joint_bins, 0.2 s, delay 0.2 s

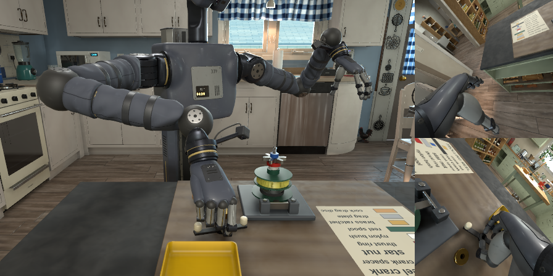R joints 85 52 -98 104 48 -65 74, 592 -251 16, -1 0 -100, 98 -18 -1, 8, tips 18 30 107, 18 61 109, 6 45 62, -10 42 56, -22 42 51. L joints -12 71 50 128 80 -97 23, 378 425 212, 0 0 -100, -100 0 0, 96, tips 15 12 123, 21 -106 124, 4 -106 125, -13 -107 122, -28 -104 102. Torso joints 597. Base. Camera 989 -514 344, -83 49 -28, 51 86 0

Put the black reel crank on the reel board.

128 128 128 128 128 128 128 34 128 126 129 128 130 128 128 128 128 128 128 128 128 128 128 128 128 128 128 128 128 128 255 128 128 128 128 128 128 128 128 128 128 128 128 128 128 128 128 128 128 128
